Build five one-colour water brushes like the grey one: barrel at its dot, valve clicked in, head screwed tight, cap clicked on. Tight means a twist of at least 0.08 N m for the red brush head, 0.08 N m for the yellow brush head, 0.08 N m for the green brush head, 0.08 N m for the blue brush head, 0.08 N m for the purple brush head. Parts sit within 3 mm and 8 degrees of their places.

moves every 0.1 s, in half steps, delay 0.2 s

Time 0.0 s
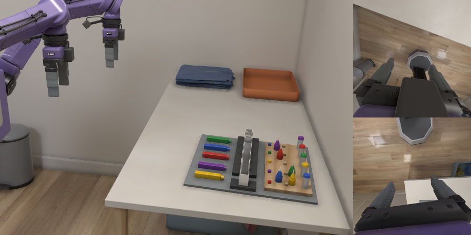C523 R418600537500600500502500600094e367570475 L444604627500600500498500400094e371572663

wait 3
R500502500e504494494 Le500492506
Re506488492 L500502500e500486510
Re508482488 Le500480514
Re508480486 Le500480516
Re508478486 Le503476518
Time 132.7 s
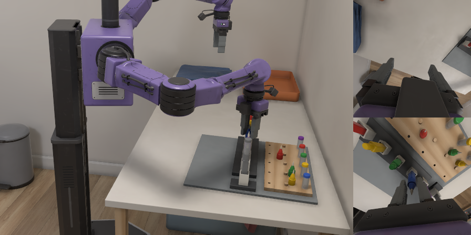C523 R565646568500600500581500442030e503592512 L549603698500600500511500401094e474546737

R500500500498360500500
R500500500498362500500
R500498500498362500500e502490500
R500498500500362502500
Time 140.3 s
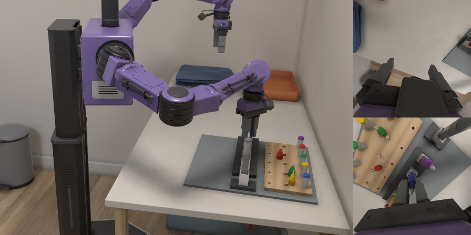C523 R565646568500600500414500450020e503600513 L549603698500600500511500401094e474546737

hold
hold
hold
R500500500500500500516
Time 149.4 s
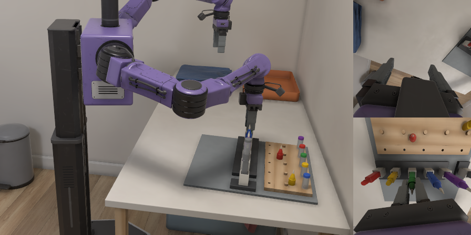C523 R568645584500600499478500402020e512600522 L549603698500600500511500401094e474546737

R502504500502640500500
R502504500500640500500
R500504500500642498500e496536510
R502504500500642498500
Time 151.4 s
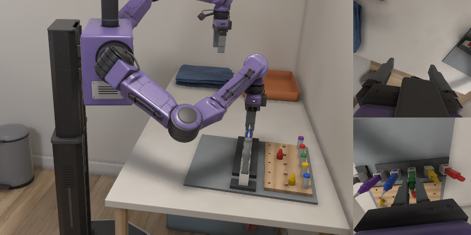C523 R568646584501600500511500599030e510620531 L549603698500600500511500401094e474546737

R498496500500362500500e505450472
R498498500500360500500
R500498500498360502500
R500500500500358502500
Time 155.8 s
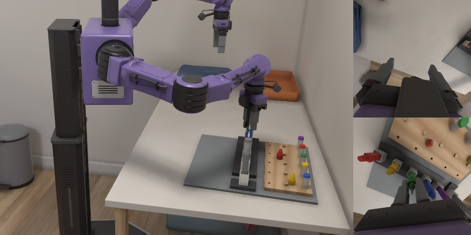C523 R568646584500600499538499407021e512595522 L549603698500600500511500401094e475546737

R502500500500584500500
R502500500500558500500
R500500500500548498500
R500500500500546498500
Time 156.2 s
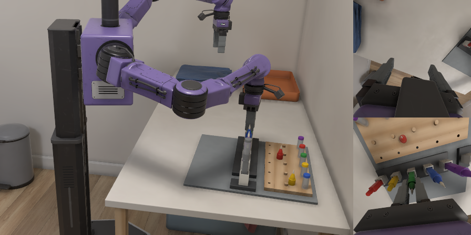C523 R569646584500600499464499407021e512599522 L549603698500600500511500401094e474546737

R500500500500550498500
R502500500502576498500
R502500500502606498500e498528506
R502500500502630498500
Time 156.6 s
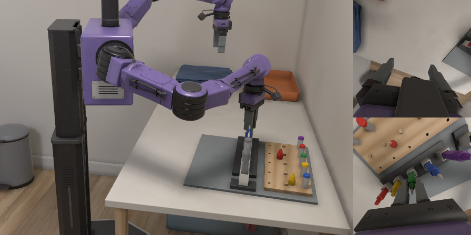C523 R568646584500600499438500422021e512600522 L549603698500600500511500401094e474546737

R500500502500640498500
R500500502500642498500
R502500502500642498500
R502502500502642498500
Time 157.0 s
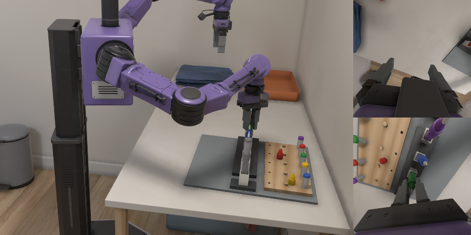C523 R568646583500600499403500476021e512604523 L549603698500600500511500401094e474546737

R502502500502642498500
R500502500502642498500e494538514
R500500500502642498500
R500500500500638500500
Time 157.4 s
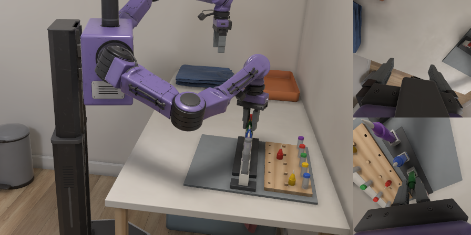C523 R568646584500600499425501566021e511611526 L549603698500600500511500401094e474546737

R500500500500632500500e495552530
R500500500500600500500
R500502500502556500500
hold
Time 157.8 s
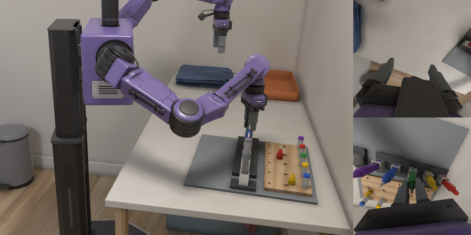C523 R569646584500600499497501600020e510619530 L549604698500600500511500401094e474546737

hold
R500500502500500498500
hold
hold
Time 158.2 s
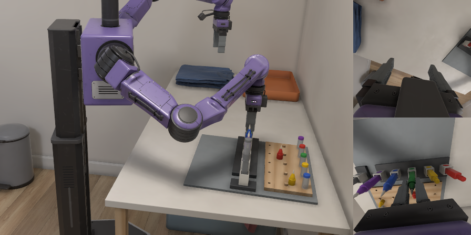C523 R569646583500600500513500599020e510620531 L549603698500600500511500401094e474546737

R500498500500452500510
R500498502500404500509
R500498500500366500500
R500500500500358500500e505450472
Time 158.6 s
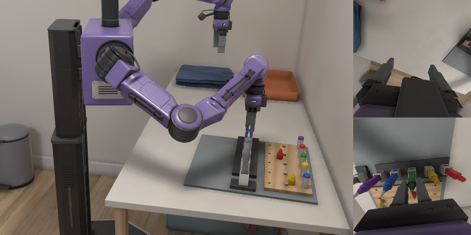C523 R568646584501600499508501600031e510620531 L549603698500600500511500401094e474546737

R500500500500358500500
R500498500500360500500
R500500500500360502500
R500498500498360500500
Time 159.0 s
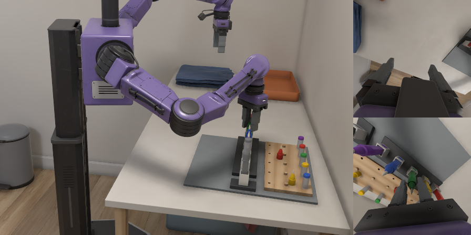C523 R569646584501600500432501573029e511612526 L549603698500600500511500401094e474546737

R500500498498358500500
R498500500500358500500
R500500500500358500500
R500500500500358500500
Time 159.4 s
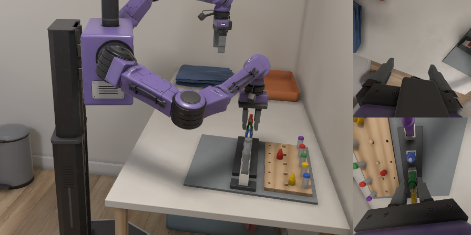C523 R569646584501600499401501487029e512605523 L549604698500600500511500401094e475546737

R500500500498358500500e502476494
R500500500498358500500
R500498500498358500500
R500498500500358500500
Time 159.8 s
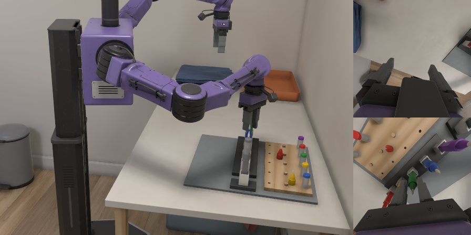C523 R569646584501600500445500416029e512600522 L549604698500600500511500401094e474546737

R500498500500358500500
R498500500500358500500e500478496
R500500500498358500500
R500500500498358500500
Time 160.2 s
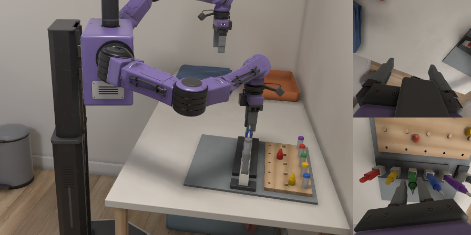C523 R569646584501600500517500401029e512596522 L549603698500600500511500401094e474546737

R500498500498358500500e500482498
R500498500500358502500
R500500500500358502500
R500500498498358500500
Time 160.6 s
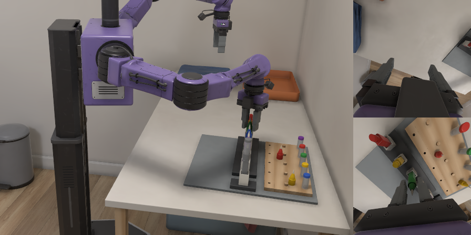C523 R569646584501600500591499458029e512592521 L549604698500600500511500401094e474547737

R500500500498358500500
R498498500498358500500e502484502
R500500500500358502500
R500500500500358502500
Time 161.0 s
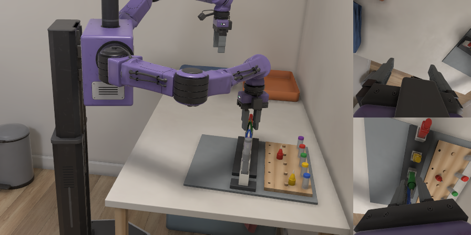C523 R569646584501600499595499531029e512588521 L549603698500600500511500401094e474547737

R500502500500358500500
R500498500500374500471
R498500500500452500500
R500498500500544500500e502510502
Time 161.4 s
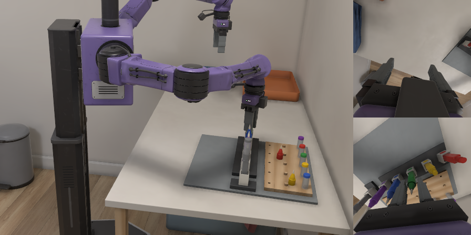C523 R569646584501600500539500592029e512585521 L549604698500600500511500401094e474546737

R500500500500614500500
R500500500500638500500
R500500500500640500500
R500500500500640500500e500520498
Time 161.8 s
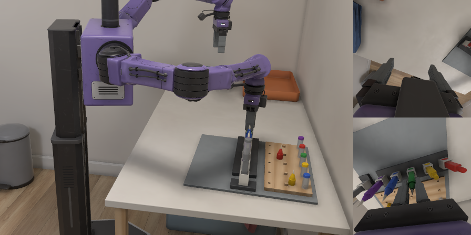C523 R569646584501600500540500592021e512586521 L549604698500600500511500401094e474547737

R500500500502640500500
R500500500502640498500
R500500500502640498500
R500500502502640498500e500524502
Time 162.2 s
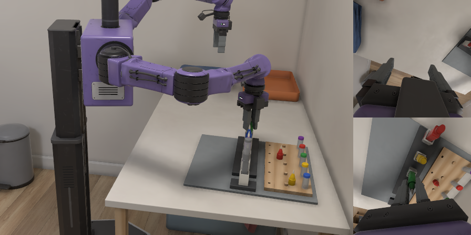C523 R569646584500600499598500520021e512589521 L549604698500600500511500401094e474547737

R500500502502640500500
R500500502502640500500
R500502500502640500500
R500502500500640498500e500526504
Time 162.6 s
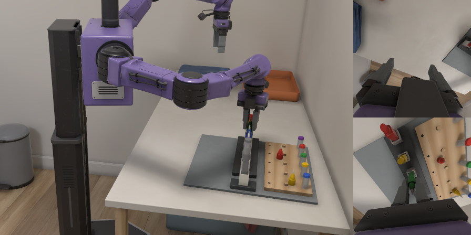C523 R569646584501600500586499449021e512592521 L549603698500600500511500401094e474546737

R500500502500640500500
R500500502500640500500
R500500502502642498500
R500500500502642498500
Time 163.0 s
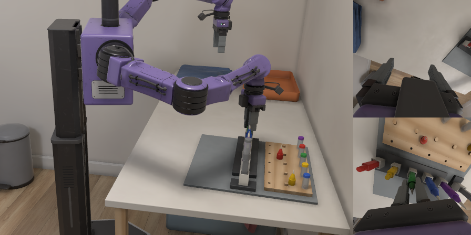C523 R569646584501600499519499402021e512596522 L549603698500600500511500401094e475546737

R500500500502640498500e496530502
R500500500502640500500
R500500502502640500500
R500500502502640498500
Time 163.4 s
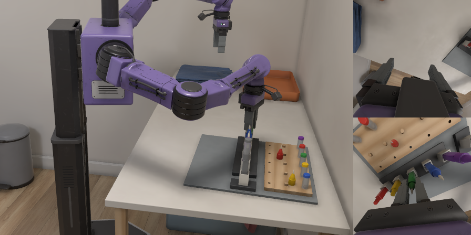C523 R569646584501600499439500421021e512600522 L549603698500600500511500401094e475546737

R500500502502640498500e498532510
R500500502502640498500
R502500500502640500500
R502502500502640500500
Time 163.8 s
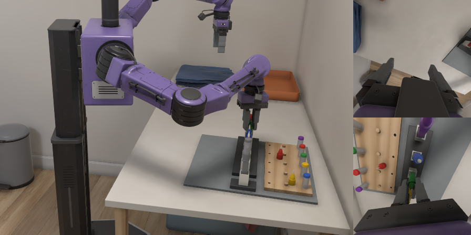C523 R568646584501600499400501493021e512605524 L549603698500600500511500401094e474546737

R502502500502640500500e496536516
R500502500500638498500
R500500500500622498500
R500500500500604498500
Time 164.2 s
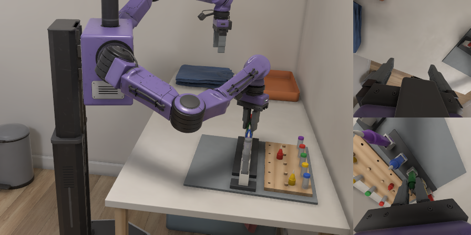C523 R569646584500600500428500570021e511611526 L549603698500600500511500401094e474546737

R500500500502588500500e496532516
R500500502502580500500
R500502502502556500500
R500502502
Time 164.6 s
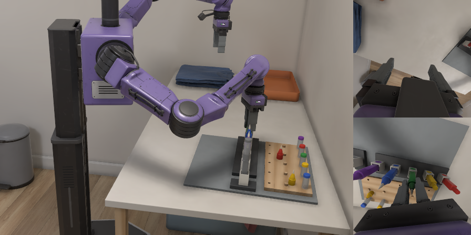C523 R569646584501600500488501599021e510616528 L549604698500600500511500401094e475546737

hold
R500500502500500500500
hold
hold
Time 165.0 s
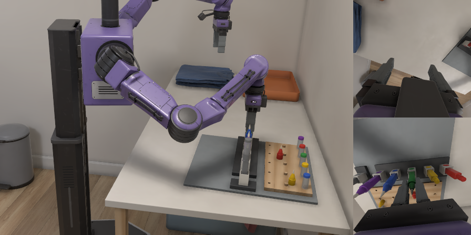C523 R569646584501600500513500599021e510621531 L549603698500600500511500401094e474546737

R500500500500454500510
R500502500500410500508
R500500500500376500500
R500500500500370500500e505458476
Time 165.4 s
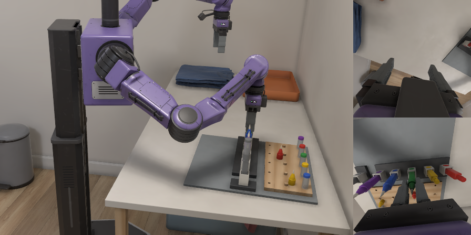C523 R568647584500600499508501600031e510620531 L549603698500600500511500401094e474546737

R500498500500368500500
R500500500500368500500
R500500500500368500500
R500500500500370500500
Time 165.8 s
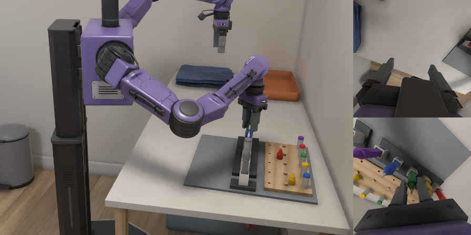C523 R569647584501600499437501578029e511614527 L549603698500600500511500401094e474546737

R500500500500368500500
R500500500498368500500
R500498500498368500500
R500498500498380500471
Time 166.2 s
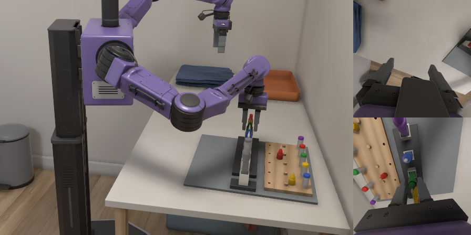C523 R569647584501600500400501509029e511608524 L549604698500600500511500401094e474546737

R500498500500442500500
R500500500502514500500
R500500500502568500500
R500500500500586500500
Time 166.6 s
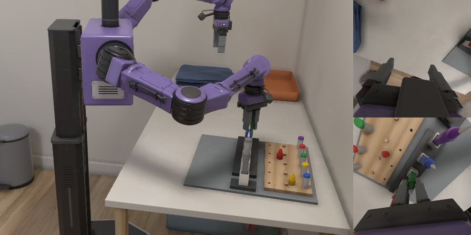C523 R569647584501600500418500443021e512603523 L549603698500600500511500401094e474546737

R500500500500588500500
R500500500500588500500
R500500500502588500500
R500500500500480500500
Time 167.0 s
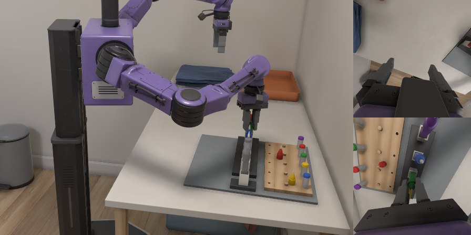C523 R569647584501600500401501484021e512605524 L549603698500600500511500401094e474546737

hold
hold
hold
hold
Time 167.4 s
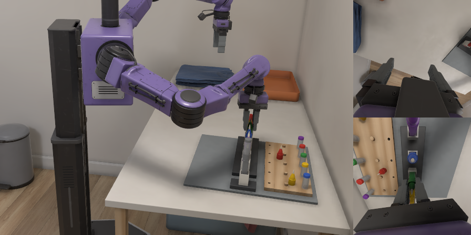C523 R569647584501600500400501493020e512605524 L549603698500600500511500401094e474546737

R500500500500498500516
hold
hold
hold
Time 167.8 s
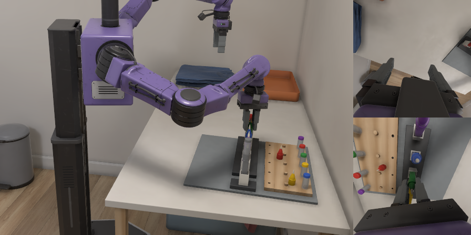C523 R569647584501600500401501488034e512605523 L549603698500600500511500401094e474546737

R502494498500496500500
R504480492500484500500
R511464480500466500500
R523450457498440500500
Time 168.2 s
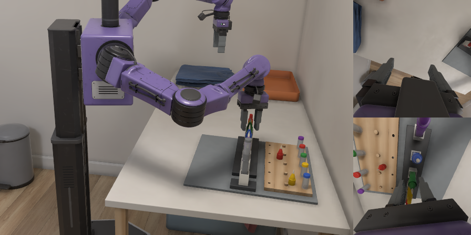C523 R569646584501600500401501487036e512605523 L549603698500600500511500401094e474546737

R538452433498420500500
R553472406498406500500
R561498390500400500500e485474476
R565524382500396500500e487490482
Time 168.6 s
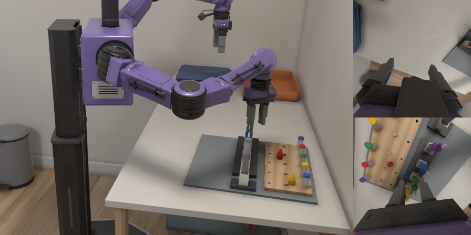C523 R574638574501600499416500446036e511596520 L549603698500600500511500401094e474546737

R565542384500396500500
R565554386500396500500
R563562390498400498500
R559568398498410498500
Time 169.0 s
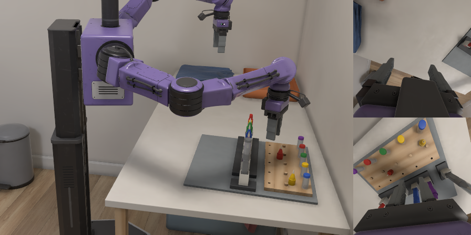C523 R584643556500600500456500410036e509595518 L549603698500600500511500401094e474546737

R551566410498426498500
R538554433500452498500
R525538457500472498500
R513520480
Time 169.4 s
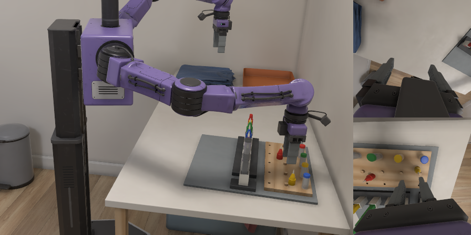C523 R594654538500600500506500400036e511596520 L549603698500600500511500401094e474546737

hold
hold
hold
hold
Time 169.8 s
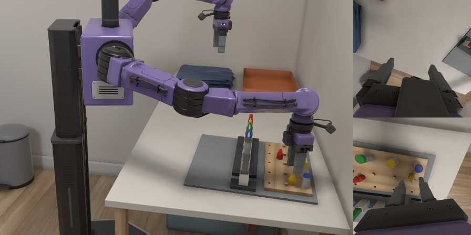C523 R596657534501600500514500401036e513597523 L549603698500600500511500401094e474546737

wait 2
R498524504500500502500
R498548506500502504500
R498562506
R500554502
R500536500
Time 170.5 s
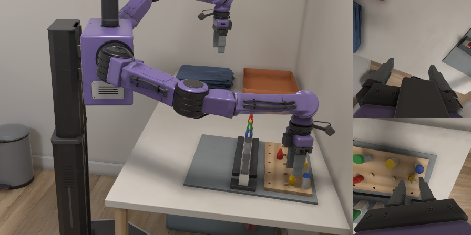C523 R596661535500600500514500401036e513599524 L549603698500600500511500401094e474546737

R500518500500500498464
hold
R500500500
hold
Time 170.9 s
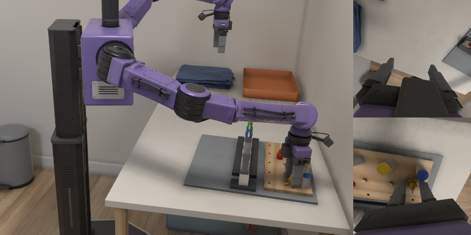C523 R596668535499600500513500401036e514602525 L549603698500600500511500401094e474546737

R500496500
R500482500
R500466502500496500500
R496458510500484500500
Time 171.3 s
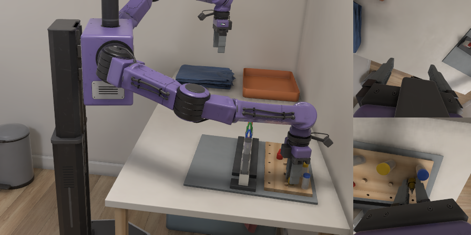C523 R596668535500600500513500401021e514602525 L549604698500600500511500401094e474546737

R491460522500464502500
R481454543500430500500
R474444563500400502500e492476484
R468434581500376500500e492474484
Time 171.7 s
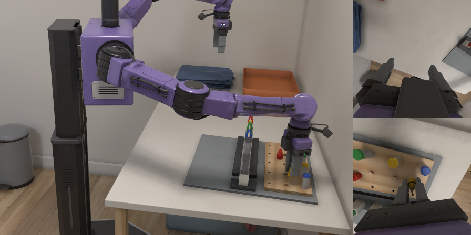C523 R595661538500600500532500405021e513598523 L549603698500600500511500401094e474546737

R463430591500368502500
R461432597500362502500
R461434599500362502500
R461438601500360502500
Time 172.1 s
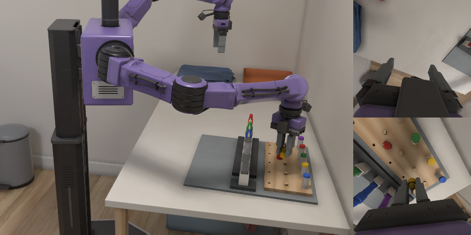C523 R590650551500600499583499445021e512594521 L549603698500600500511500401094e475546737

R459442601502360502500
R459446603500360502500e515468522
R457452605500360502500
R457460609500360502500
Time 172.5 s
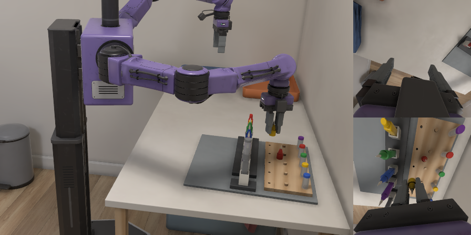C523 R582639571500600499593500536021e513585523 L549603698500600500511500401094e475546737

R457474609502364502500
R459498601502376502500
R465522589502396500500
R474538565500426500500
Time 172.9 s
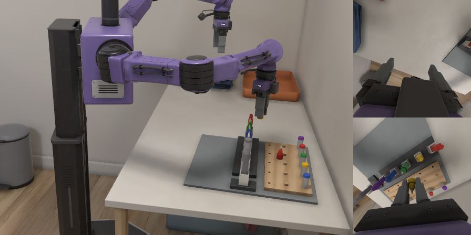C523 R576633587500600499546501589021e516581527 L549604698500600500511500401094e475546737

R483540543500458500500
R493528520500482500500
R496514506
hold
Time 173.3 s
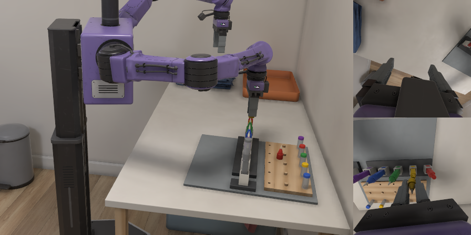C523 R572639598500600499505501600021e519581533 L549604698500600500511500401094e475546737

hold
R500500500
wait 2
R500504500502500498500
R498508500e498514494
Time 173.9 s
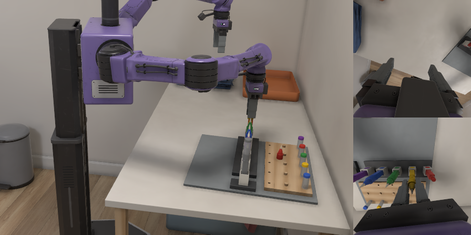C523 R571640599500600499504501600021e519582533 L549604698500600500511500401094e475546737

R498516500
R500520500500500498500
R500522500
R500520500500508500500
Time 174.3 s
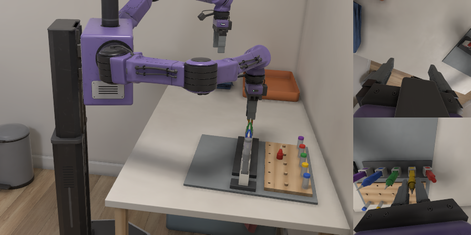C523 R571642599501600500504500600021e519585532 L549603698500600500511500401094e474546737

R500516500502548500500
R500510498502596500500
R500510498502632500500
R500504500502644500500e500526500 Le500500500
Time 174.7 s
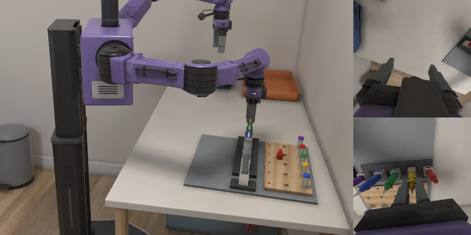C523 R571645599501600500518499598021e519586532 L549603698500600500511500401094e474546737

R500504500502646500500
R500504500502646502500
R500504500502646502500e498528500
R500504500502646502500
